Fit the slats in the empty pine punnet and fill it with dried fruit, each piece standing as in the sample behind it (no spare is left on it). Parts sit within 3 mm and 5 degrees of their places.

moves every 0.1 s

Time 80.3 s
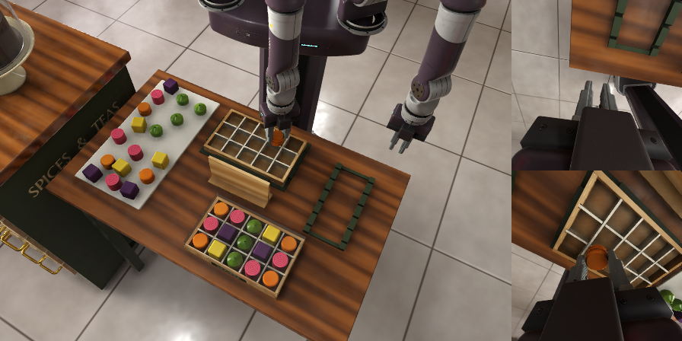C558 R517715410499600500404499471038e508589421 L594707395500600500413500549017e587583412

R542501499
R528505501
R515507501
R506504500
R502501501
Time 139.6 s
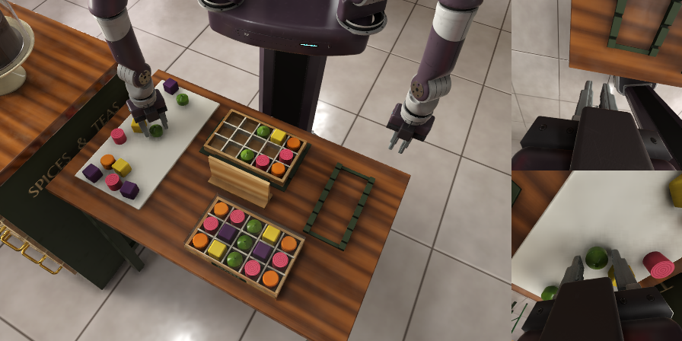C558 R425725424500600500412500452050e428599430 L594707395500600500413500549017e586584414

hold
hold
R500500501500500500497
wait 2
R500491501
R501482501
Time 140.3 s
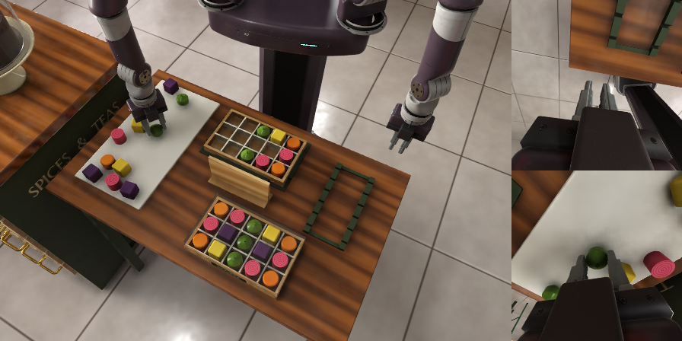C558 R425724424500600500412500452037e428598430 L594707395500600500413500549017e586584414

R507471499
R516467498500502500500
R530474496500504500500
R543485494500506500500
R550494493500507499500
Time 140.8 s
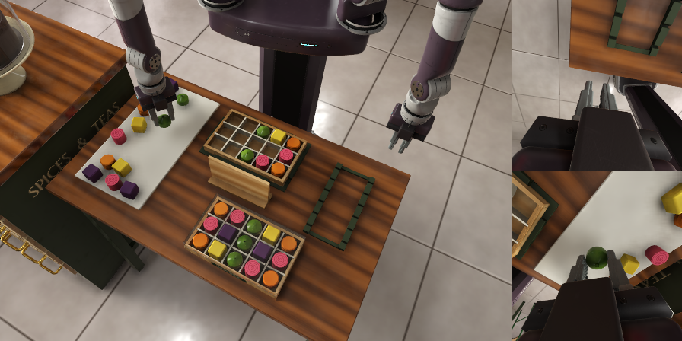C558 R437711422500600499410499457037e440585429 L594707396500600500413500549017e586584414

R553498493500507499500
R553499493500507499500
R553500494500507500500
R552501495500507500500
R553500494500507499500
